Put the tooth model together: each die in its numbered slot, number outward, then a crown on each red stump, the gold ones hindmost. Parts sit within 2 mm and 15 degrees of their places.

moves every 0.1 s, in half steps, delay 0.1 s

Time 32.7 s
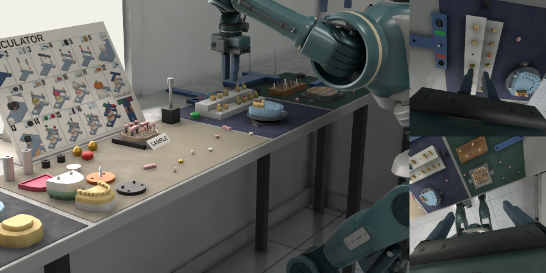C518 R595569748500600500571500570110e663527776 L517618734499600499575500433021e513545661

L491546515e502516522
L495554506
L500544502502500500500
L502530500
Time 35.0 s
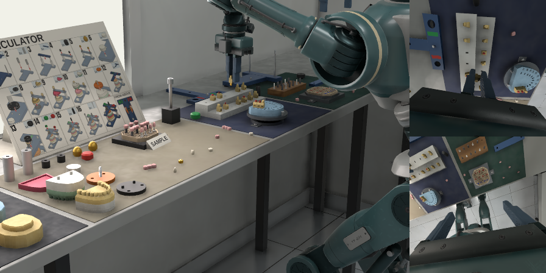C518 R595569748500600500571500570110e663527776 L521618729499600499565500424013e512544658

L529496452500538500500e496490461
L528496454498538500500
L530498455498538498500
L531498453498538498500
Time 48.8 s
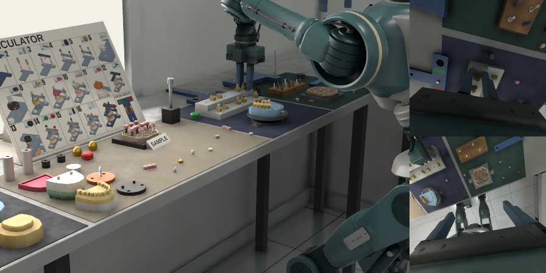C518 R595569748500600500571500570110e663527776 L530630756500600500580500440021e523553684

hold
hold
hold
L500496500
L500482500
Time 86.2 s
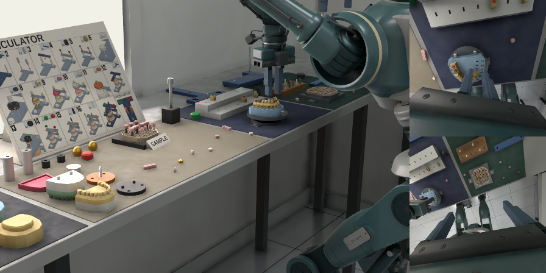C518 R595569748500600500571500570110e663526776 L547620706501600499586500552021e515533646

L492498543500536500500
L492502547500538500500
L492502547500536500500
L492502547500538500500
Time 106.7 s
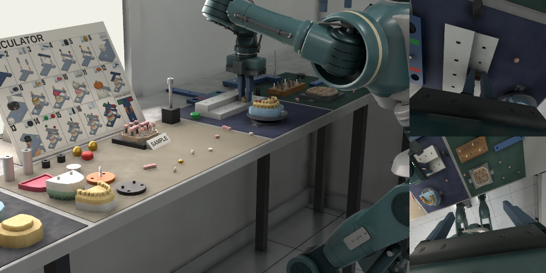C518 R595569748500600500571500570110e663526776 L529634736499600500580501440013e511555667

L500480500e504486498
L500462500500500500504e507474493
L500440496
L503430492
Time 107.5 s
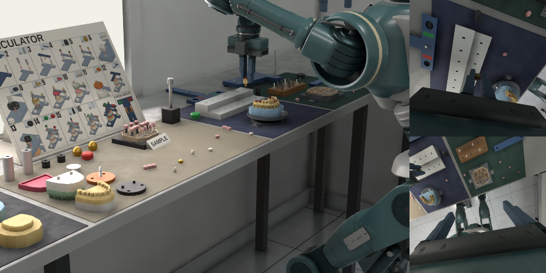C518 R595569748500600500571500570110e663527776 L530619734499600501585501448013e512547663

L508496481498462500500
L510496479500462500500
L512498477500462500500
L512498477500462498500
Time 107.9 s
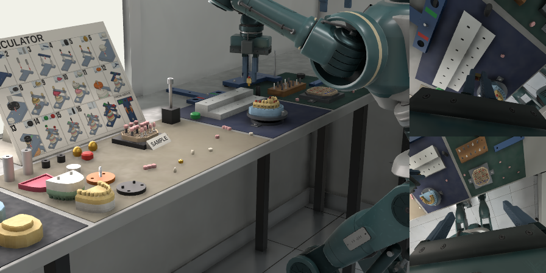C518 R595569748500600500571500570110e663527776 L532618730499600500596501473013e513544660

L510498477500462498500e503482484
L510496475500462500500
L512496475498462500500
L512498477498464500500
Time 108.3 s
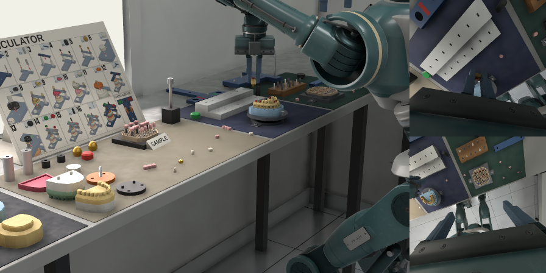C518 R595569748500600500571500570110e663526776 L535617725499600500600501500013e513540656

L510498477498462500500
L510498477500462500500
L512498477500462500500
L512498477500462500500
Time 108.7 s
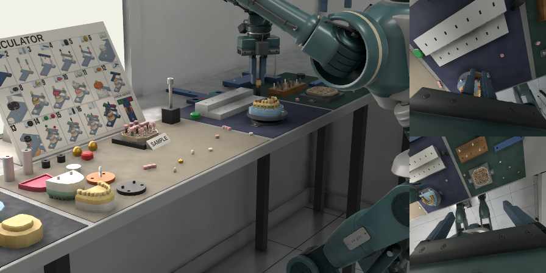C518 R595569748500600500571500570110e663526776 L537617720500600499596500528013e514538653

L510496477500462500500
L510496477500462500500
L510498479500462498500
L510502483500464498500
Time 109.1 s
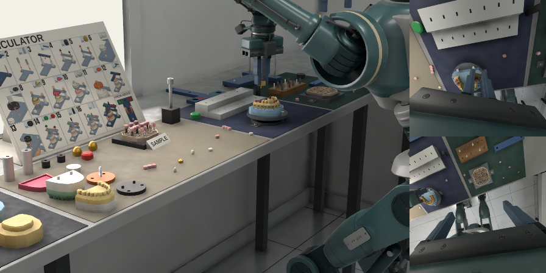C518 R595569748500600500571500570110e663526776 L539616715500600500585500553013e514535649

L510512483498470500500
L508522483498476500500e506492499
L505530488500488500500
L502532496
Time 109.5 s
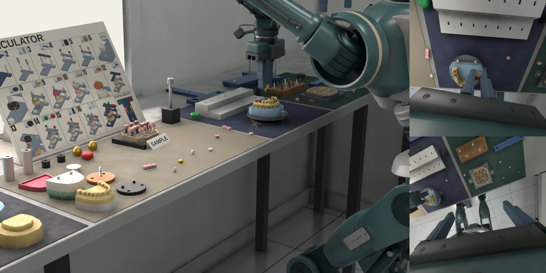C518 R595569748500600500571500570110e663527776 L541619711501600499571500571013e515534648

L500522498500500500500
L500508500
hold
hold
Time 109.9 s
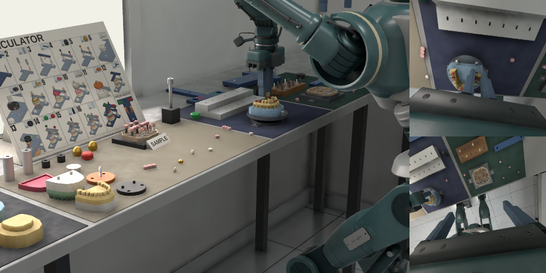C518 R595569748500600500571500570110e663527776 L542623710501600499569500572013e515535649

L502506498
L502510498
L502510498
L502510498
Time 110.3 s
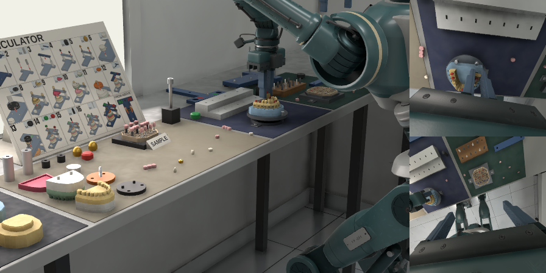C518 R595569748500600500571500570110e663527776 L542624710501600499570500572013e515535649

L500510500
L500512500
L500512500
L500510500
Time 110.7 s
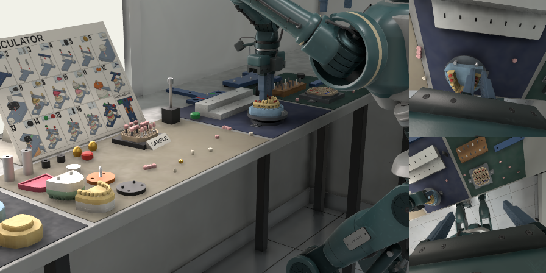C518 R595569748500600500571500570110e663527776 L542627710501600499570500572013e514536650

L500506500
hold
hold
L500504500500500500510
L500504500500500500508
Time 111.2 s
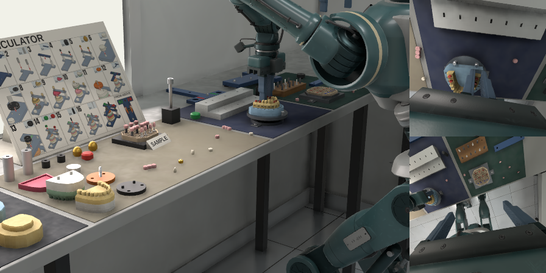C518 R595569748500600500571500570110e663527776 L542627710500600499570500572013e514536650

hold
hold
L500488500
L500470500
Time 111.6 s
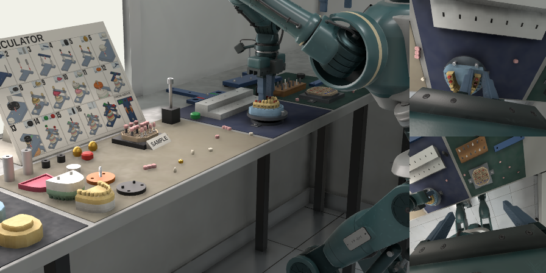C518 R595569748500600500571500570110e663527776 L542627710500600499570500572021e514536651

L497454494500502500511
L490444483500504500500
L484452474502514500500
L483472470504526502500
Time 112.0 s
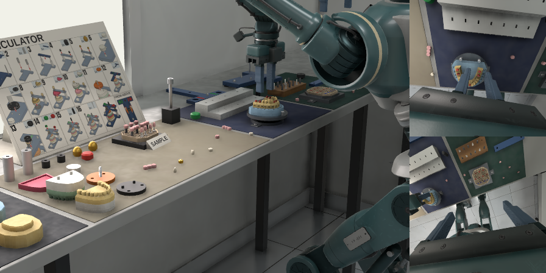C518 R595569748500600500571500570110e663527776 L541618708500600500571500570032e515534645

L477492464506534505500
L474502457506538505500
L470506453506538503500e479542428
L470508451506538503500e481550426
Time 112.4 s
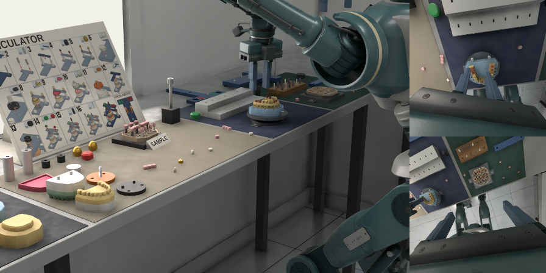C518 R595569748500600500571500570110e663527776 L536616700498600504586499550032e512536633

L470508451506538503500e485554420
L470506451506538505500e491560421
L470506451506538503500e498564419
L470508451506536503500e507558420
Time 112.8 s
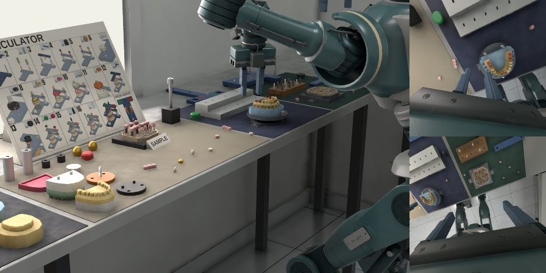C518 R595569748500600500571500570110e663527776 L530617690498600509597500525032e509548616

L472506451506536501500e515556421
L472506451506538501500
L472506453508538499500
L472508451508538499500
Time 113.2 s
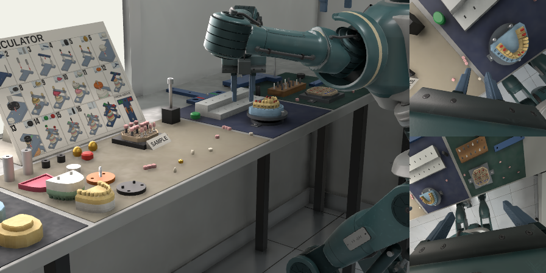C518 R595569748500600500571500570110e663527776 L524619679501599514600499498032e512561599

L472506451506538499500
L472506451506538501500
L474506451506538501500
L474506451506538499500
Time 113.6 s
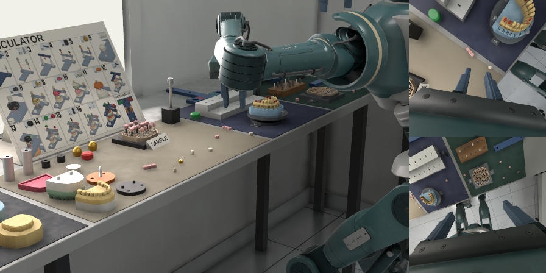C518 R595569748500600500571500570110e663527776 L518620669506598519596499471032e519574586

L474506451506538499500
L472506451506538497500
L475506449504538496500
L475506449505538494500
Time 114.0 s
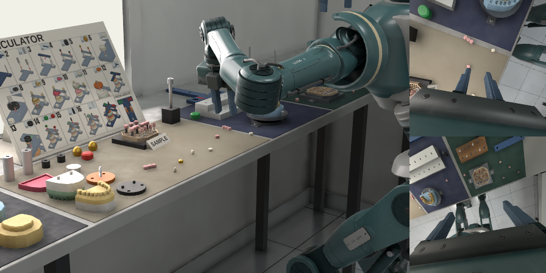C518 R595569748500600500571500570110e663527776 L513621659514597521584499446032e527584578

L475506449505540494500
L475506449504538496500
L477506450504538496500
L477506450505538494500
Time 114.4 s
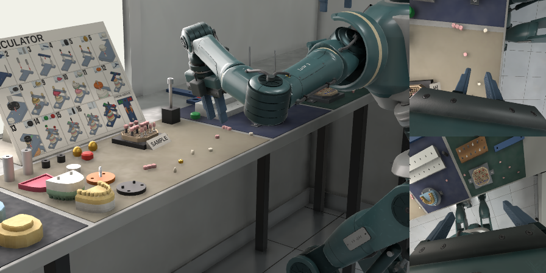C518 R595569748500600500571500570110e663527776 L508622648523595519567499425032e531588575

L478508456504536496500e507494495
L481514464504530496500e507490493
L486522475502522498500e505488494
L491530485e507492493
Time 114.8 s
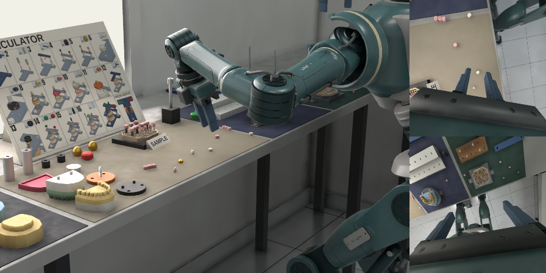C518 R595569748500600500571500570110e663526776 L503625639530594516547500412032e533588574

L495526493
L498514498
hold
L500500500
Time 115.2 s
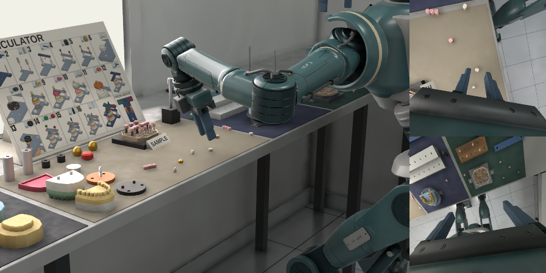C518 R595569748500600500571500570110e663527776 L503629638531594515545500411032e534587573

hold
L502506500500500500488
L506518503
L510528505
L511532507
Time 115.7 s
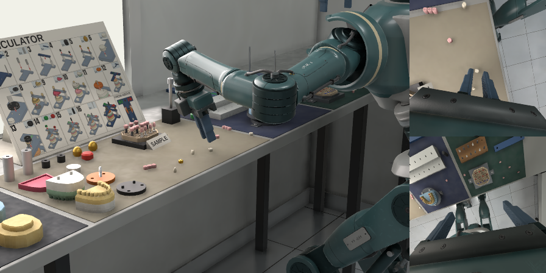C518 R595569748500600500571500570110e663527776 L503631638531594515545500410020e534587573

L510530505
L506526503
L504518502
hold
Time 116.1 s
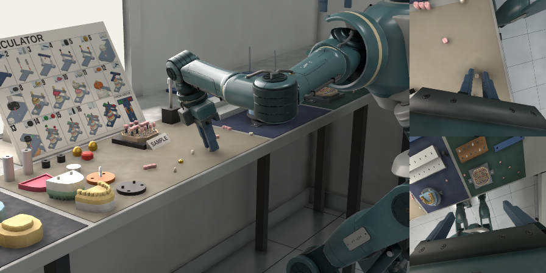C518 R595569748500600500571500570110e663527776 L505637639531594515545500410020e535587572

hold
L500500500500500500489
hold
hold
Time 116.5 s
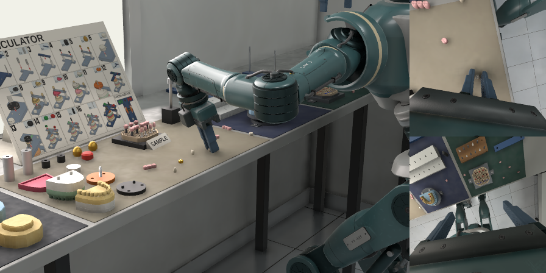C518 R595569748500600500571500570110e663527776 L505638639531594515545500410011e535587572

hold
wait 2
L500480500
L500460502
L505444511500496500500
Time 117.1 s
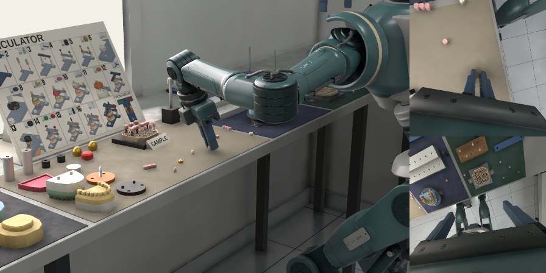C518 R595569748500600500571500570110e663527776 L505635639531594515545500411010e535587572

L512440519500490500500e491502507
L515454528500478500500e496504504
L515474532500468500500e500502500
L517486536500462498500e502502498
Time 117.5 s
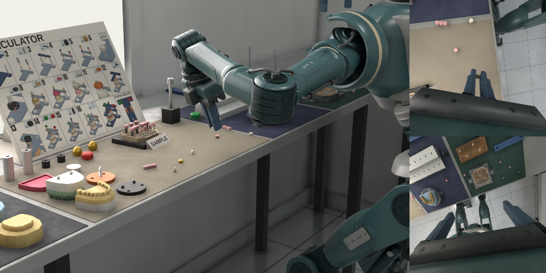C518 R595569748500600500571500570110e663527776 L508625644528594518554500416010e534587573

L520490540500462498500e500504500
L522492544500462500500
L522492544500462500500
L522490544500460500500
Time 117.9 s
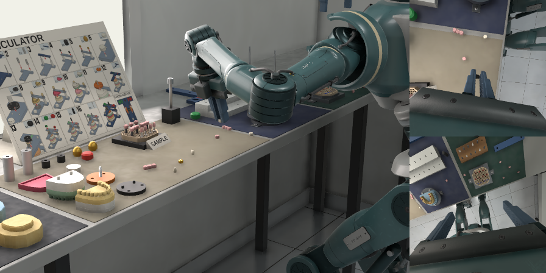C518 R595569748500600500571500570110e663526776 L512623652522594525575500434010e533587573

L522490544500460500500
L522492544500462500500
L522492544500462500500
L520490542500462500500
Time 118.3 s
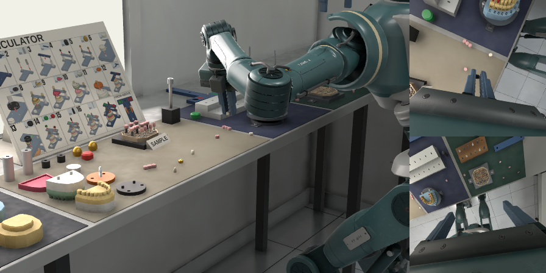C518 R595569748500600500571500570110e663526776 L516621662514594530591500458010e531585575

L520490542500460498500
L522492542500460498500
L522492542500460500500
L522490542500460500500
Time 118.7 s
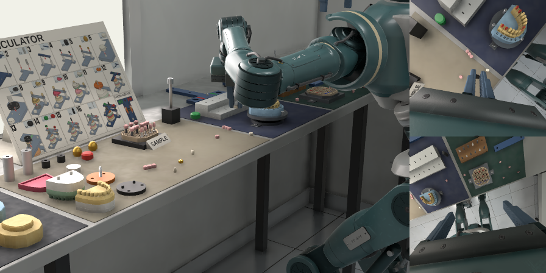C518 R595569748500600500571500570110e663526776 L521619671506594533599500485010e526581578

L520490542500460500500
L520492542500460500500
L520492542500462500500
L520490542500462500500
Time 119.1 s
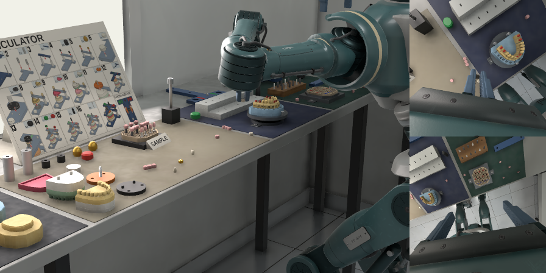C518 R595569748500600500571500570110e663526776 L525617680496594533599500513010e519574586

L520490542500460500500e464448565
L520490542500460500500
L520490540502460500500
L522490540502460498500
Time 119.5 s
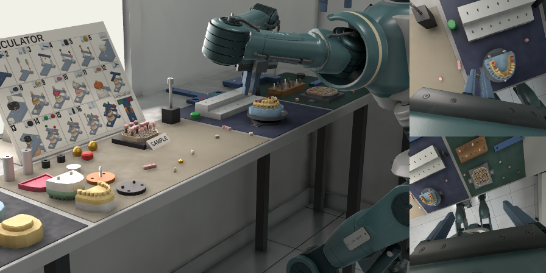C518 R595569748500600500571500570110e663527776 L529615688486594530592500540010e511564599

L524492540500460498500
L522492540500462500500
L522490540500462500500
L521490536502464500500
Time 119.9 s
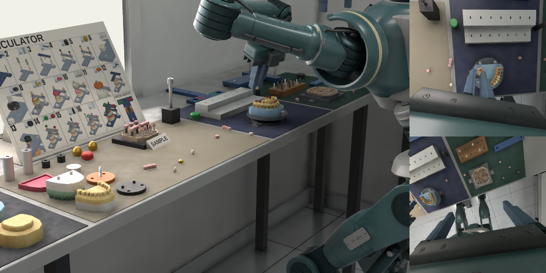C518 R595569748500600500571500570110e663526776 L534613697478594526577500564010e507554617

L519494532500468500500e504460569
L514496523500476500500
L508496517500484500500
L503498508
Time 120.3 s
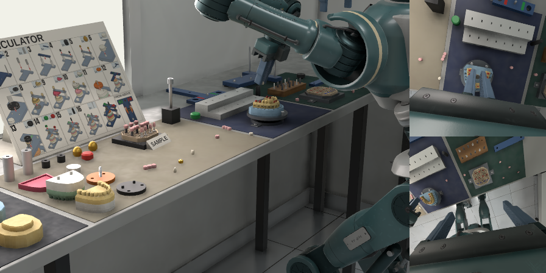C518 R595569748500600500571500570110e663526776 L538612703473594521562500578010e507546632

hold
L502500500500500498500
hold
hold
